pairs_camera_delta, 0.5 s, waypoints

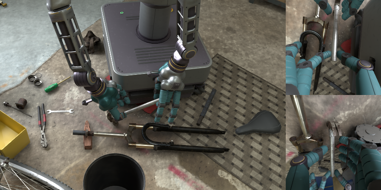R -109 70 1595, 39 42 82, -21 -83 52, 40, tips 0 -35 232, 37 32 235, 0 32 235, -37 33 235. L 79 24 1582, -31 65 69, -21 -76 62, 15, tips 0 25 231, 37 -124 232, 0 -18 234, -37 -124 232. Camera 1402, 7 -64 -76

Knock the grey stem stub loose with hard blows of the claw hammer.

R: position x=+16 y=+14 z=+29 rotation rx=-0.1 ry=+0.0 rz=+0.1 grip=-2 thumb thumb_x=+0 thumb_y=+1 thumb_z=+0 index index_x=+0 index_y=-1 index_z=+0 middle middle_x=+0 middle_y=-1 middle_z=+0 ring ring_x=+0 ring_y=-1 ring_z=+0 | L: position x=+0 y=+0 z=+0 rotation rx=+0.0 ry=+0.1 rz=+0.0 grip=-15 thumb thumb_x=+0 thumb_y=-18 thumb_z=-7 index index_x=+0 index_y=-1 index_z=+0 middle middle_x=+0 middle_y=+25 middle_z=-10 ring ring_x=+0 ring_y=-1 ring_z=+0
